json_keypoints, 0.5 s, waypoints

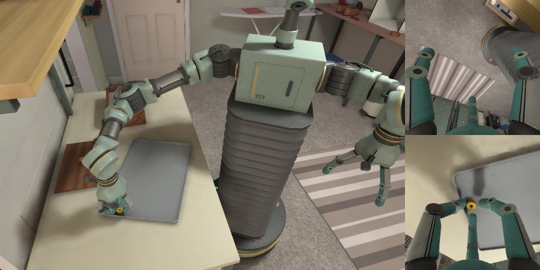R 547 -429 32, 0 0 -100, -84 54 0, 29, tips 0 -22 147, 19 11 147, -19 11 147. L 363 269 240, 0 0 -100, 0 -100 0, 142, tips 0 82 147, 71 -41 147, -71 -41 147. Base. Camera 902 -45 764, -72 -20 -66, -28 96 3
{"right": {"points": [547.6, -429.0, 152.2, 567.8, -442.1, 32.2, 527.0, -415.9, 32.2], "thumb": [0.0, -22.3, 146.5], "index": [19.2, 11.1, 146.9], "middle": [-19.3, 11.3, 146.5]}, "left": {"points": [363.6, 269.1, 360.1, 363.4, 188.0, 240.1, 363.4, 350.1, 240.1], "thumb": [0.0, 82.0, 146.6], "index": [71.1, -41.0, 146.5], "middle": [-71.1, -41.0, 146.5]}, "base": [0.0, 0.0, 0.000]}

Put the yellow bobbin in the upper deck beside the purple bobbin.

{"right": {"points": [534.0, -419.7, 147.7, 554.3, -432.8, 27.7, 513.4, -406.6, 27.8], "index": [19.4, 11.0, 146.8], "middle": [-19.4, 11.3, 146.5]}, "left": {"points": [363.4, 269.0, 360.2, 363.2, 187.9, 240.2, 363.2, 350.0, 240.2]}, "base": [-0.1, 0.1, 0.000]}
